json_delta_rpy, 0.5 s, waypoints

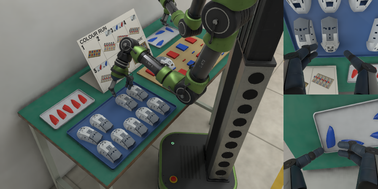R 213 -674 44, -2 -2 -100, 65 76 -3, 31, tips 0 -24 129, 12 24 131, -12 23 131. L 453 12 74, -3 3 -100, 69 73 0, 67, tips 0 43 146, 12 -41 146, -12 -42 146. Base. Camera 292 1016 1050, 4 -71 -70, -100 -6 0

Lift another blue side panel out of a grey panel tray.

{"right": {"position": {"x": -0.4, "y": -1.0, "z": -11.9}, "rotation": {"roll": -0.3, "pitch": 0.4, "yaw": 0.0}, "grip": 0.17, "thumb": {"thumb_x": 0.0, "thumb_y": 5.0, "thumb_z": 0.0}, "index": {"index_x": 0.0, "index_y": -5.0, "index_z": 0.0}, "middle": {"middle_x": 0.0, "middle_y": -5.0, "middle_z": 0.0}}, "left": {"position": {"x": -0.2, "y": 0.1, "z": -7.7}, "grip": 0.54, "thumb": {"thumb_x": 0.0, "thumb_y": -0.6, "thumb_z": 0.0}, "index": {"index_x": 0.0, "index_y": -0.5, "index_z": 0.0}, "middle": {"middle_x": 0.0, "middle_y": 0.5, "middle_z": 0.0}}, "base": {"forward": -0.1, "left": 0.0, "turn_left": 0.0}}
